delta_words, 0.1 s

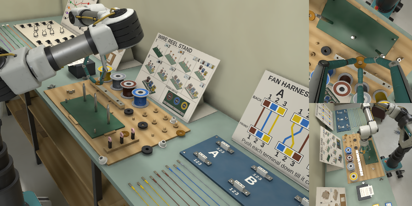R -215 616 1234, 1 100 0, -62 0 78, 24, tips 0 -19 198, 16 8 199, -16 9 199. Base. Camera 747, 2 50 86, 100 -5 0

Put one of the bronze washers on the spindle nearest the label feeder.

R left 55 up 15 away 20 tipaway 0 close 15t500510497i485492495m515492495
